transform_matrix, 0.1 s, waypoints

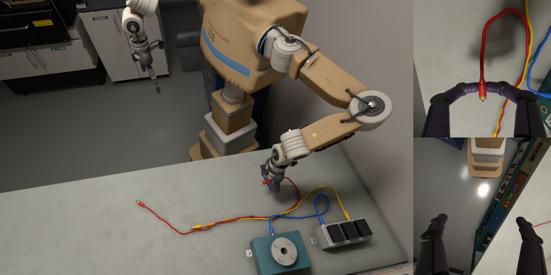R 408 -28 331, 0 0 -100, 0 100 0, 126, tips 0 -74 146, 0 74 147. L 188 506 81, 5 -2 -100, 18 98 -1, 7, tips 0 12 129, 0 -11 129. Base. Camera 561 694 941, -27 -49 -83, -86 52 -3
right matrix: -1.000 0.000 -0.002 0.408 0.000 1.000 -0.003 -0.028 0.002 -0.003 -1.000 0.331; gripper: 0.126; thumb: 0.000 -0.074 0.146; index: 0.000 0.074 0.147
left matrix: -0.982 0.179 0.053 0.188 0.178 0.984 -0.016 0.506 -0.055 -0.006 -0.998 0.081; gripper: 0.007; thumb: 0.000 0.012 0.129; index: 0.000 -0.011 0.129
base: 0.000 0.000 0.000

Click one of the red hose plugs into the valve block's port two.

right matrix: -1.000 0.000 -0.001 0.409 0.000 1.000 -0.002 -0.029 0.001 -0.002 -1.000 0.330
left matrix: -0.926 -0.374 0.041 0.128 -0.374 0.927 0.016 0.591 -0.044 0.000 -0.999 0.079; gripper: 0.000; thumb: 0.000 -0.001 0.121; index: 0.000 0.008 0.117
